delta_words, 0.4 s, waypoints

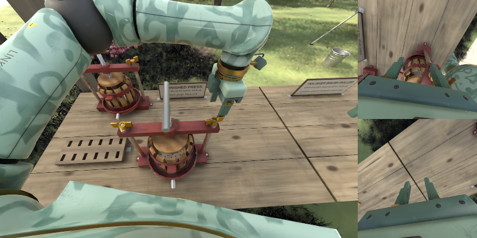R 525 272 215, 0 100 0, -97 0 23, 36. L 123 297 264, 0 100 0, 12 0 -99, 68. Base. Head 9 54. Camera 1395, 0 81 59, 100 0 0

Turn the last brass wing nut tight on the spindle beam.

R left 1 L left 6 near 36 tipaway 0 open 1 E499500
